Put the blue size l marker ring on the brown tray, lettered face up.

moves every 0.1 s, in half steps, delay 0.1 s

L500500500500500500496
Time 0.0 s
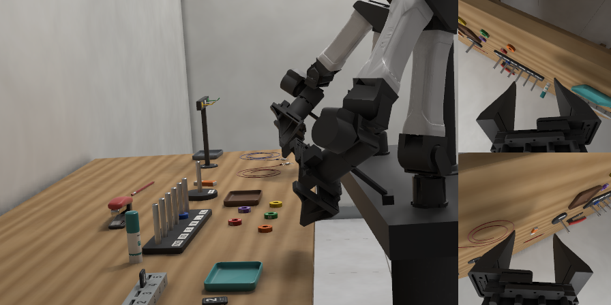C510 R528594769431567471485448416075 L524593597431560540500557418075

L492498514498500501500
L479494534494502502494
L461490558488504503500
L446486577483506505496
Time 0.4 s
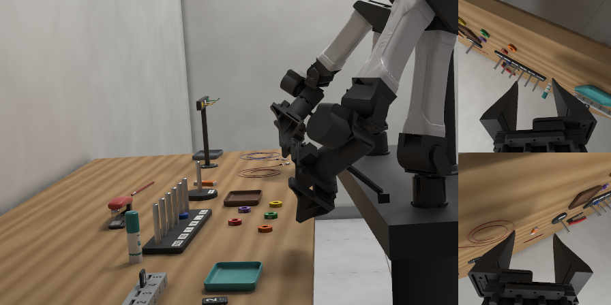C510 R528594769431567471485448416075 L519592605431561539498552415063

L440484588479506506500
L440486592477508507496
L438488595474508506500
L434488595473510508496
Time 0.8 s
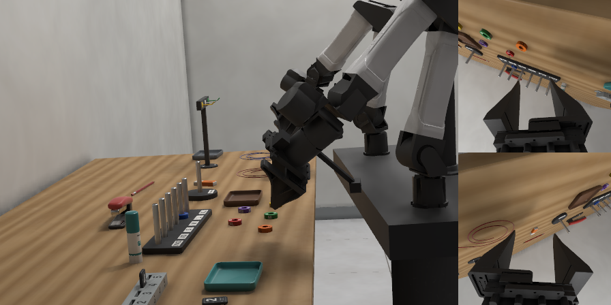C510 R528594769431567471485448416075 L508590622430564533492538408055

L430490594471510509500
L431494593471510509496
L433498593473510508500
L431502593473510508496
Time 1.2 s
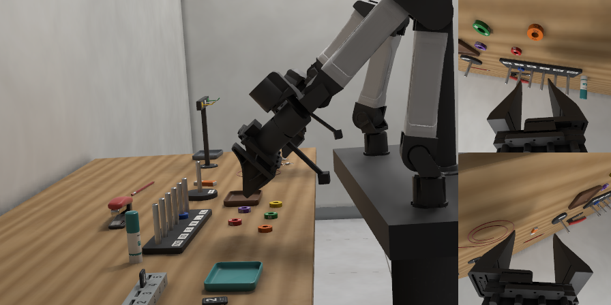C510 R528594769431567471485448416075 L496589636429565526485522404051

L428506595475510508500
L427510593475510508500
L428516584479508506500
L432524574482506503500
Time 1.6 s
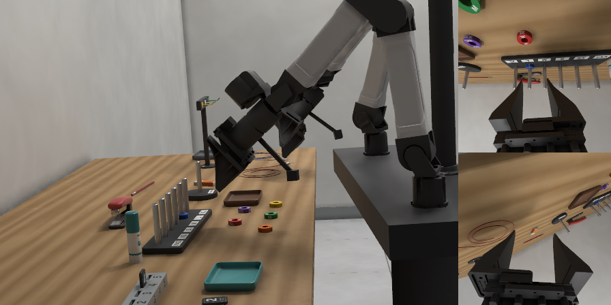C510 R528594769431567471485448416075 L482590653427565520479506402047

L442530555487504501500
L456532536
L473526519496502500500
L485516510
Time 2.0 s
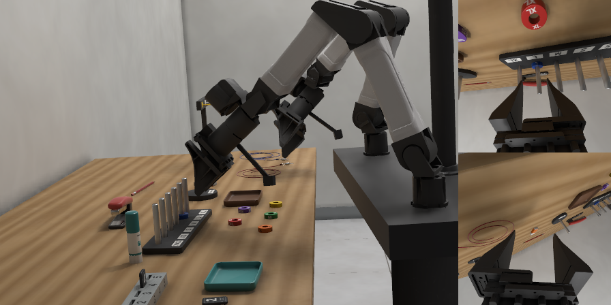C510 R528594769431567471485448416075 L473595661427566517477500403047

hold
hold
hold
L485510500
L473520498501496502500
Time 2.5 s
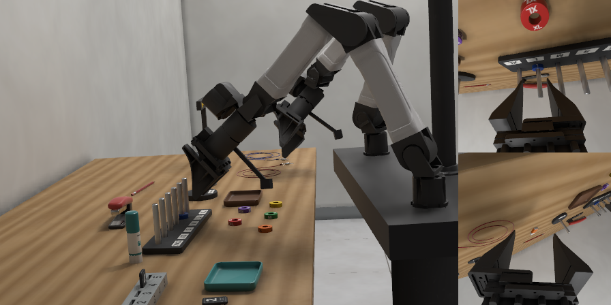C510 R528594769431567471485448416075 L473596661427566517477500403047

L464532501503494501500
L461536498503492501500
L461532498
L464528501501496502500
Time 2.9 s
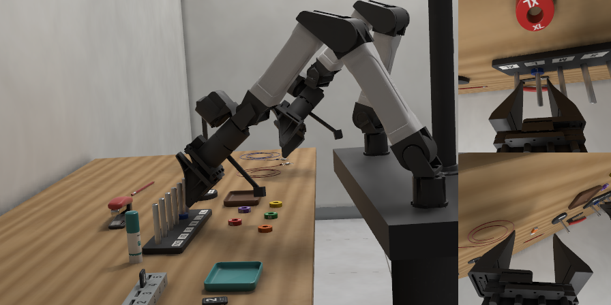C510 R528594769431567471485448416075 L466602661426565515481501402047

L471522503
L480518504
L486514503
L490512502
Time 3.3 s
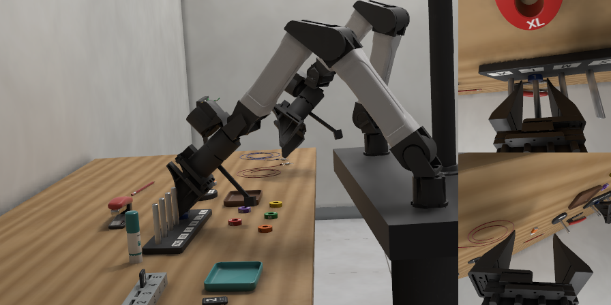C510 R528594769431567471485448416075 L463605662426565515481501402047

L491508499500498500479
hold
hold
L498502501502500499494
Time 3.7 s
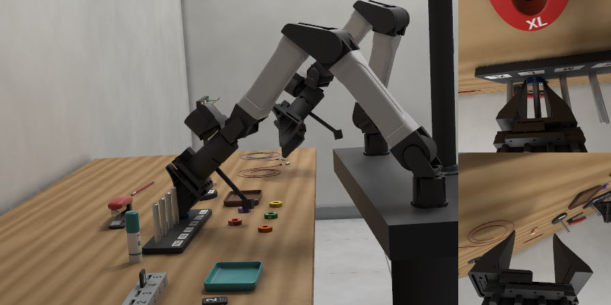C510 R528594769431567471485448416075 L462606661425565514482501402029

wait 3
L498502501500500500500
hold
hold
L497492499
L498478501
L498458501
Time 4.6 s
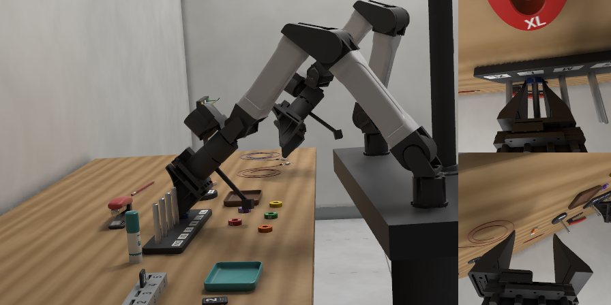C510 R528594769431567471485448416075 L462606662426565514482501402029

L497436499
L497422499
L499416503
L500416500
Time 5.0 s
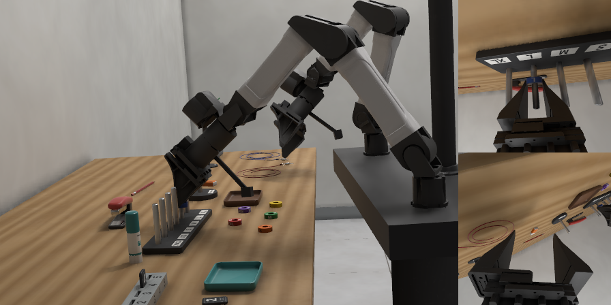C510 R528594769431567471485448416075 L462594662426565514482501402029

L501416504
L511420517501502502500
L528428538501506502500
L550450566501512502500
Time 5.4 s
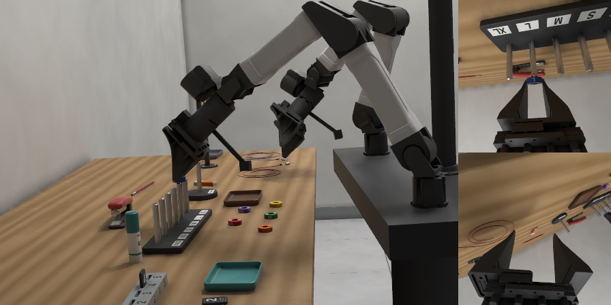C510 R528594769431567471485448416075 L463582663426565515481501402029

L567470590503518501500
L575492599503524501500
L579512598500526500500
L575528593500528500500
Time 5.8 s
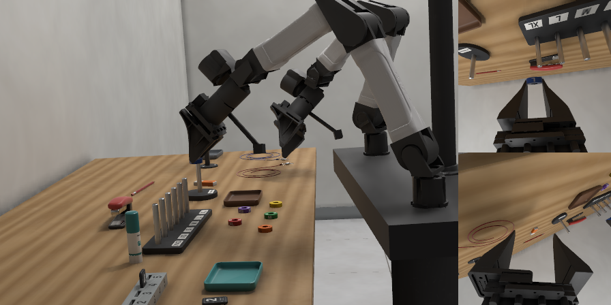C510 R528594769431567471485448416075 L475579680428565525468501405029

L573538592501530502500
L567550590501530502500
L566564586500528500500
L560578575499524498500
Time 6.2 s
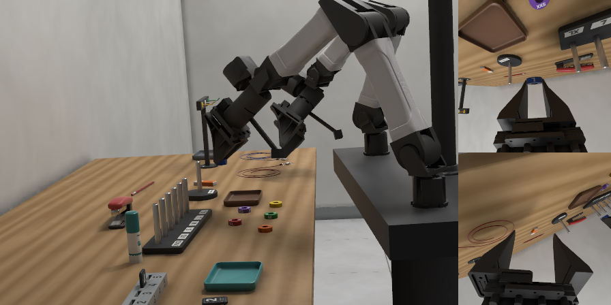C510 R528594769431567471485448416075 L488585697433564538451502413029

L551584559497520499500
L534574538
L521558522
L510536509500504500500
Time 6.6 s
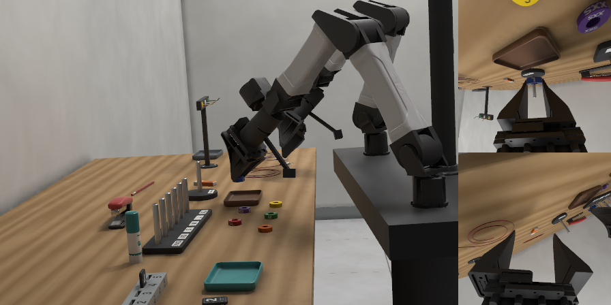C510 R528594769431567471485448416075 L496599707438565544443501418029

L506520504
hold
L502508499
hold
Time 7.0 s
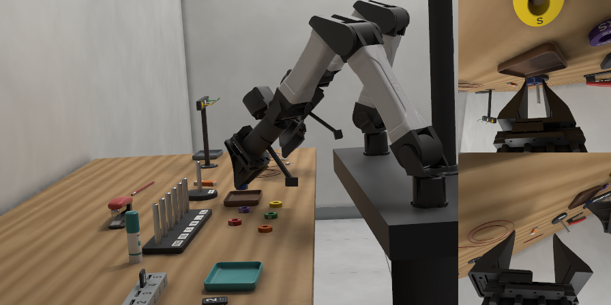C510 R528594769431567471485448416075 L497601708438564545442502419029

hold
L506524500
L508538499
L507542497
L504534500
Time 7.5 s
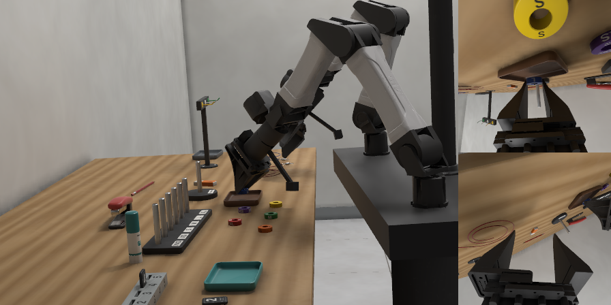C510 R528594769431567471485448416075 L498606708439565545442501419029

L501524502
L501518502
L503514501
hold
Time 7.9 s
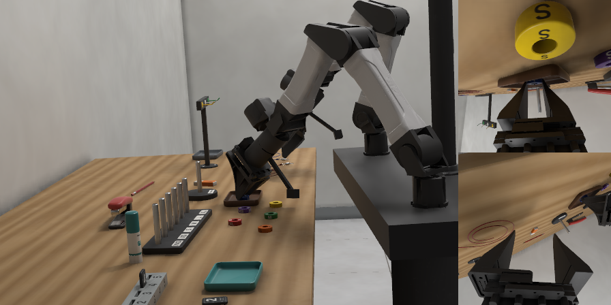C510 R528594769431567471485448416075 L497608708438564546442502419029

hold
hold
L506512498497500499513
hold
hold
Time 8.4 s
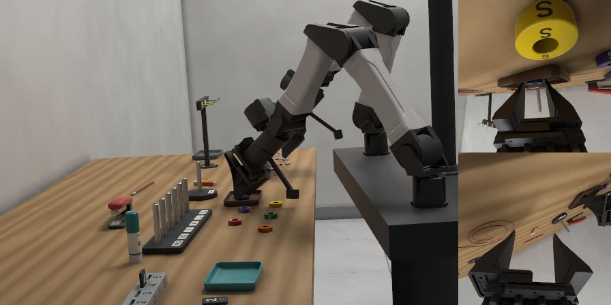C510 R528594769431567471485448416075 L497608708438564546442502419042

hold
L505500496497500499506
L508476493
L518448485497500499506
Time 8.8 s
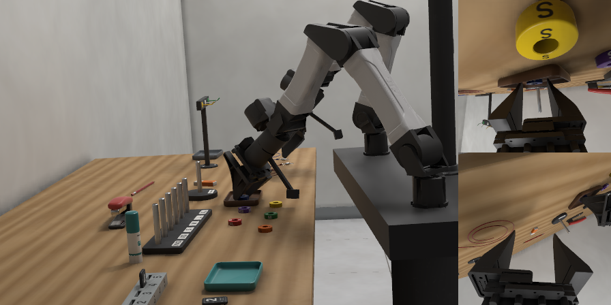C510 R528594769431567471485448416075 L498607707439565545442501419053

L529422476500500500500
L541414469503500501506
L551420461
L552440458
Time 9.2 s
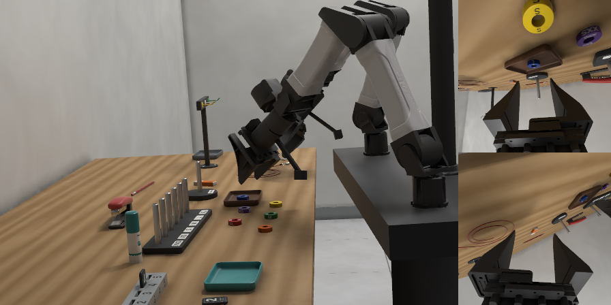C510 R528594769431567471485448416075 L504593703438564546441502419060

L549460459
L535478469
hold
L508496493
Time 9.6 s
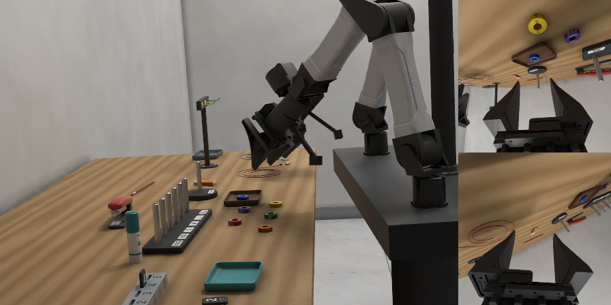C510 R528594769431567471485448416075 L511588697439564546441501419060

hold
hold
hold
hold
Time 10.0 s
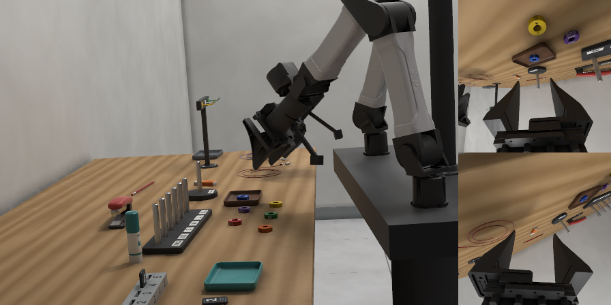C510 R528594769431567471485448416075 L511588697439565546441501419060

hold
hold
hold
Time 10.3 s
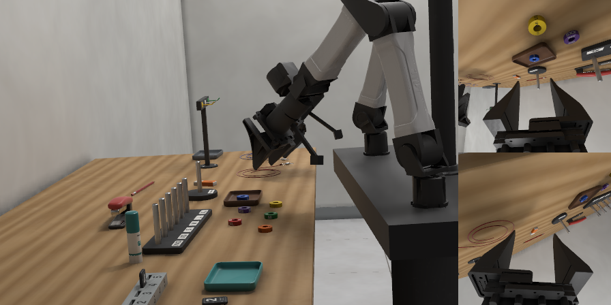C510 R528594769431567471485448416075 L511588697439565546441501419060

hold
hold
hold
hold
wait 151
done
